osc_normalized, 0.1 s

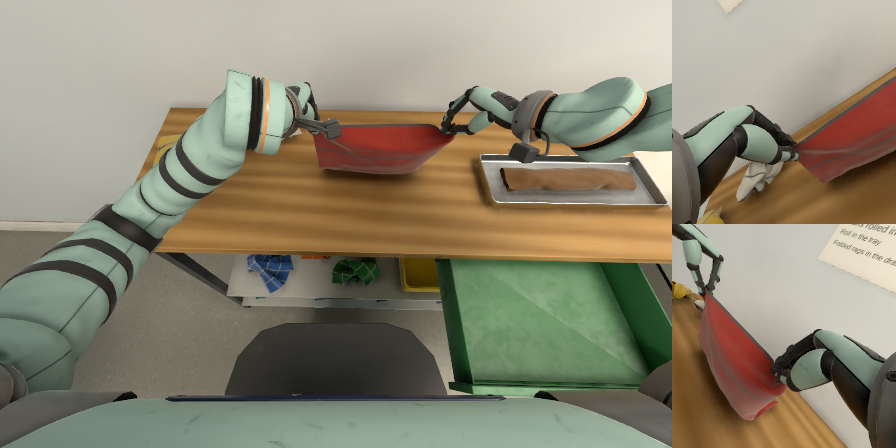R 491 -199 1025, 23 40 -89, 85 37 38, 0, tips 11 40 101, 19 40 103, 3 45 105. L 501 37 1026, 27 -24 -93, -96 -4 -26, 0, tips 13 -31 106, 18 -42 106, 4 -37 105. Base. Head 0 55. Camera 125 -1 1355, 47 0 -88, 0 -100 0

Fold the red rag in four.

[-0.055, 0.000, -0.053, 0.000, 0.000, 0.000, 1.00, 0.000, 0.000, 0.000, 0.000, 0.000, 0.000, 0.000, 0.000, 0.000, -0.056, 0.004, -0.053, -0.007, -0.002, -0.014, 1.00, 0.000, 0.000, 0.000, 0.000, 0.000, 0.000, 0.000, 0.000, 0.000, 0.000, 0.000, 0.000, 0.000, 0.000]
